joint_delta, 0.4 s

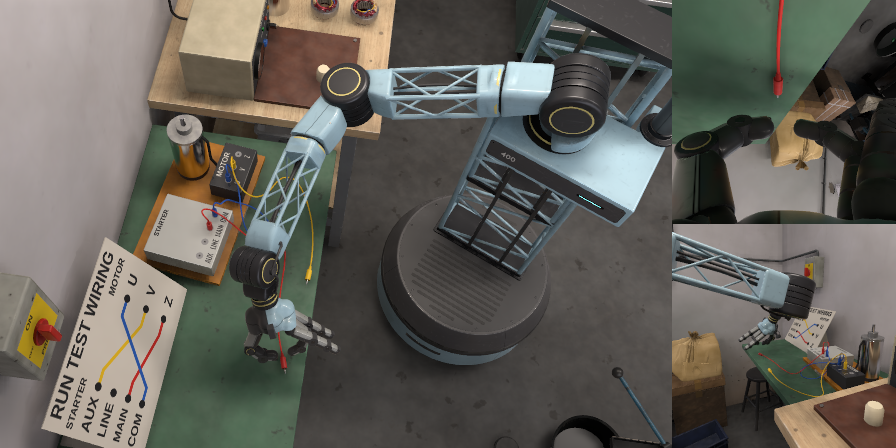R joints 73 106 85 83 100 -64 52, 770 -270 73, 26 45 -86, -69 71 16, 22, tips 0 -24 158, 30 117 164, 0 21 160, -30 124 157. Torso joints 680. Base. Camera 1131 -17 1690, -40 -19 -90, -53 84 6

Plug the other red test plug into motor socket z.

R494517476475509532475500t500499500i500505495m500500500r500500500 B500500500
